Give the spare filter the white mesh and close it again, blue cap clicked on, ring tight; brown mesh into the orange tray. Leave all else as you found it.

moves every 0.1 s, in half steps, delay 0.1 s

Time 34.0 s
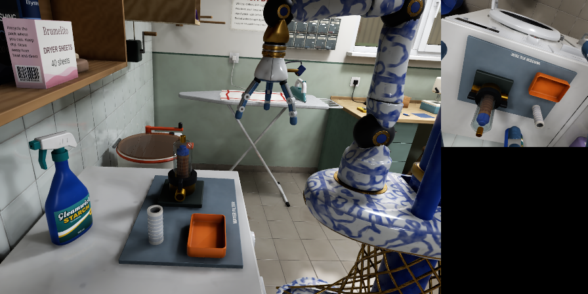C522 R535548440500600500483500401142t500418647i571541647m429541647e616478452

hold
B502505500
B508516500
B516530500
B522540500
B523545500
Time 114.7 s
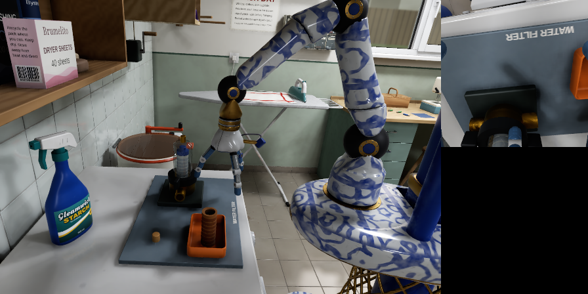C522 R511594441499600500449499414142t500418647i571541647m429541646e578482439

R482486596501466498500
R460490590501466498500
R445496579500466500500
R434506559502468501500
R432514539502472501500
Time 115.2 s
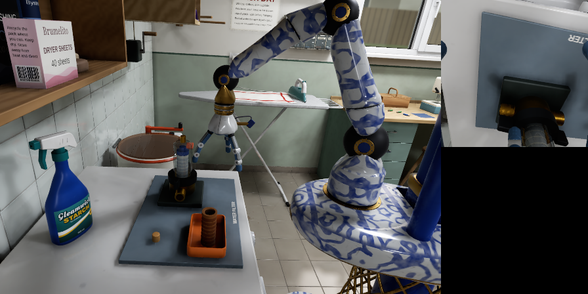C522 R503592461500600499475499403142t500418647i571541647m429541646e570487449

R451532518502482501500
R479546504
R518534492501508503500
R547512483502518501500
R565500468502526501500
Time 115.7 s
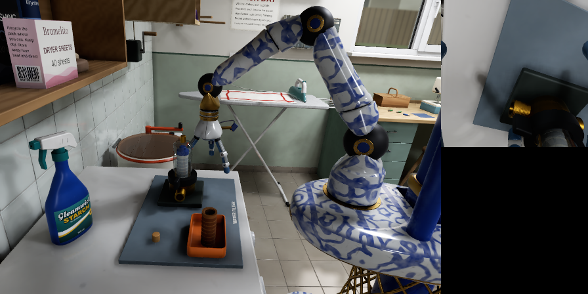C522 R497600464500600500482500402142t500418647i571541647m428542646e565490451

R566500453500528500500m502499501
R557500436498530499500
R545498425499530497500
R529500417501530498500m502499501
R513500413501528498500
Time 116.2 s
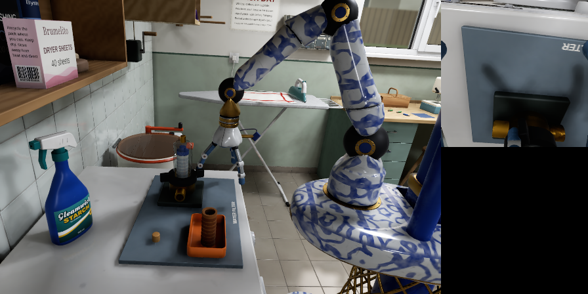C522 R511600449499600500457500410142t500418647i571541647m428541646e574484442

R495500412498528499500m503500501
R478500414498528499500m503500501
R460500422498528499500m502501501
R448498434498528499500
R445500450498526499500m500502500
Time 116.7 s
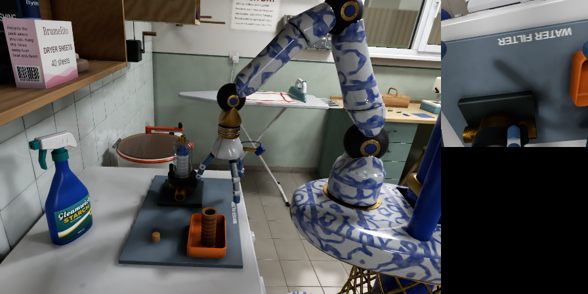C522 R507600427500600501435501424142t500418647i571541647m430539647e568486435

R450500467499522502500
R456500480499516502500m499502499
R463498488499512502500
R469500494499510502500m498503499
R474500497499508502500m496505498
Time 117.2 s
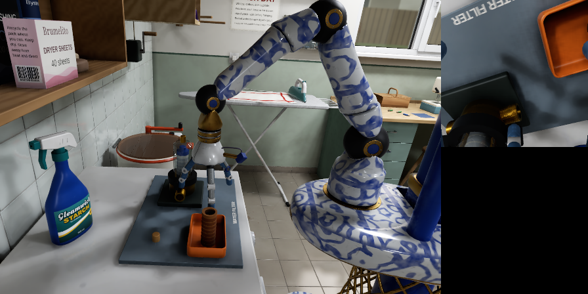C522 R495600420500600500422500437142t500418647i571541647m434537649e560490433

R484500500m494507497
Rm491509495
R495502501500500500500m489511494
Rm488512493
Rm486513493
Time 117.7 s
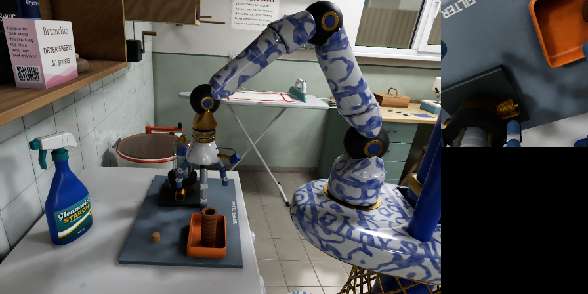C522 R493600420500600501420500440142t500418647i571541647m436535650e559491433

R501500503m485514492
R516494504m484514491
R532486509m485514491
R538468510499494502500m486511491
R536452509500488500500
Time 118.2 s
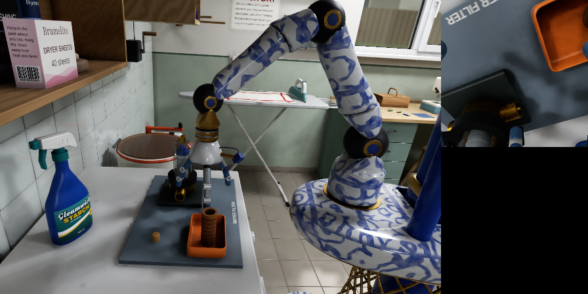C522 R498598421500600500421500439142t500418647i571541647m425547644e565487433

R529428505500484500500m496501497
R524410502500482500500m506493504
R530400503501480498500m509491506
R539400504501478498500m508492506
R551404504501478498500m505496503
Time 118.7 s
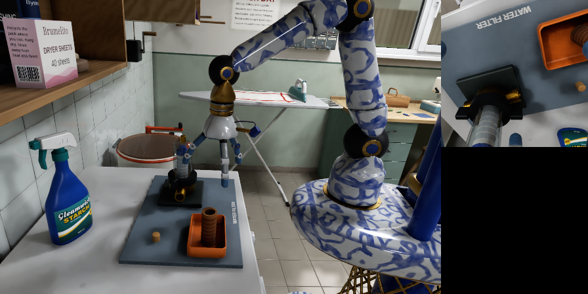C522 R505577422499600500431499428142t500418647i571541647m425544644e582481433

R560410504501480498500
R562416505501480498500
R557424505501480498500
R545442505499480497500
R530462503499480497500
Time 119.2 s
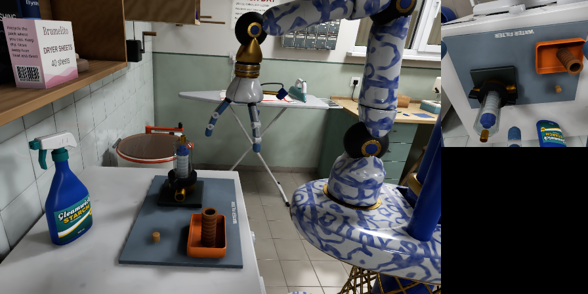C522 R520555423498600500445499417142t500418647i571541647m429541646e602478430

R515480502
hold
hold
hold
hold
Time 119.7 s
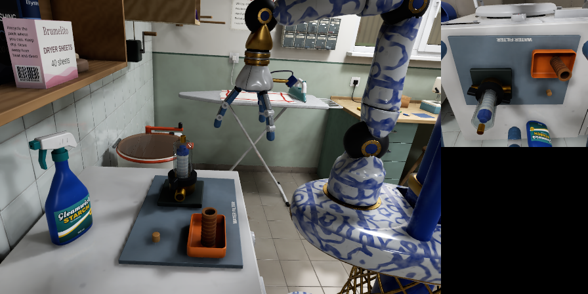C522 R522552423500600500451500413142t500418647i571541647m429541646e604478430

hold
hold
hold
hold
hold
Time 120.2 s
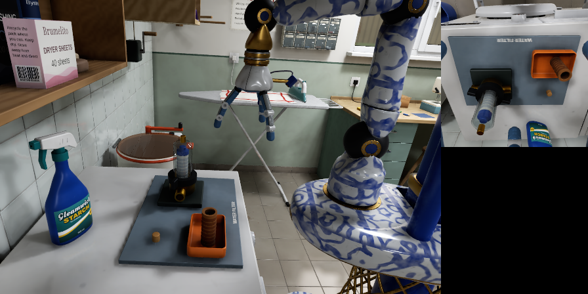C522 R523552423500600500451500413142t500418647i571541647m429541646e604478430

hold
hold
hold
hold
hold
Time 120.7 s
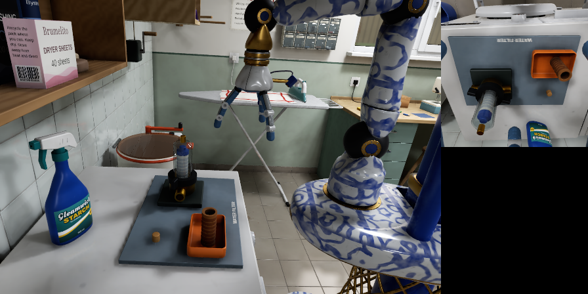C522 R523552423500600500451500413142t500418647i571541647m429541646e604478430

done
